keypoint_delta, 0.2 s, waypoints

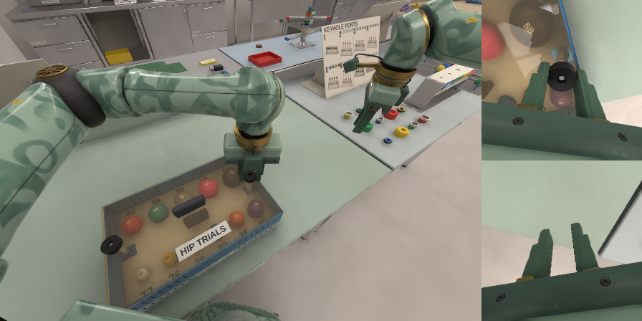R 321 294 376, 1 100 0, 46 0 89, 24. L 23 348 246, 0 100 0, 100 0 1, 30. Base. Camera 456, 0 76 65, 100 0 0

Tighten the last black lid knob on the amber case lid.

R500500500 L500499501486501480515501518 B500500500
